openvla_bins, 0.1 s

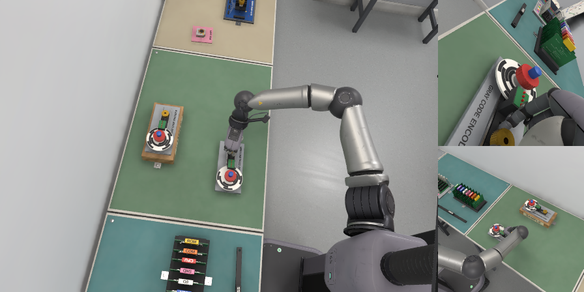R 50 18 1109, -7 41 91, -32 85 -41, 9, tips 14 24 104, 15 54 106, 5 38 53, -9 36 47. Base. Camera 1894, 9 -42 -90

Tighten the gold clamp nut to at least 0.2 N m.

128 129 128 125 144 162 0 128 128 128 128 128 128 128 128 128 128 128 128 128 128 128
